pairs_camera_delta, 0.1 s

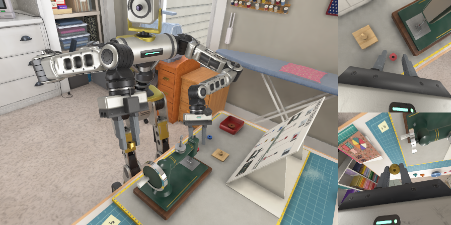R -98 74 535, 12 98 14, 74 -18 65, 27. L 119 124 904, 1 100 7, -99 2 -14, 42. Base. Camera 1519, 6 -84 -55

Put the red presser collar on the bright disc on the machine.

R: position x=+0 y=+0 z=+0 grip=-9 | L: position x=+0 y=+3 z=+2 | base forward=+0 left=+0 turn_left=+0.0
